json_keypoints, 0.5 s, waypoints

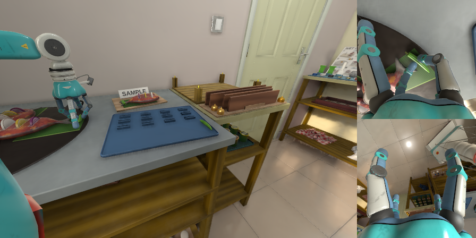R 301 -379 313, 0 0 -100, 0 100 0, 126, tips 0 -73 123, 72 0 123, 0 72 123, -72 0 123. L 241 597 17, 0 0 -100, 94 -34 0, 6, tips 0 11 121, 90 0 113, 0 -8 119, -92 0 113. Base. Head 40 27. Camera 146 59 220, 68 57 -45, 64 -77 0
{"right": {"points": [300.7, -379.3, 433.1, 300.6, -452.3, 313.1, 300.5, -306.2, 313.1], "thumb": [0.0, -72.6, 123.2], "index": [72.4, 0.0, 123.3], "middle": [0.0, 72.4, 123.3], "ring": [-72.4, 0.0, 123.3]}, "left": {"points": [241.0, 596.5, 136.7, 253.5, 592.7, 16.7, 229.2, 601.4, 16.7], "thumb": [0.0, 11.5, 121.3], "index": [90.4, 0.0, 113.1], "middle": [0.0, -7.8, 119.4], "ring": [-91.7, 0.0, 112.5]}, "base": [0.0, 0.0, 0.000], "head": [0.698, 0.471]}

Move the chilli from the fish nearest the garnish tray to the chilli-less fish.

{"right": {"points": [301.0, -379.0, 433.2, 300.9, -452.0, 313.1, 300.8, -305.9, 313.2], "index": [72.3, 0.0, 123.3]}, "left": {"points": [243.1, 595.8, 135.0, 256.5, 591.5, 15.1, 230.4, 600.9, 15.0], "thumb": [0.0, 12.5, 121.3], "index": [91.4, 0.0, 112.6], "middle": [0.0, -8.7, 119.6], "ring": [-91.7, 0.0, 112.3]}, "base": [0.0, 0.1, 0.000]}
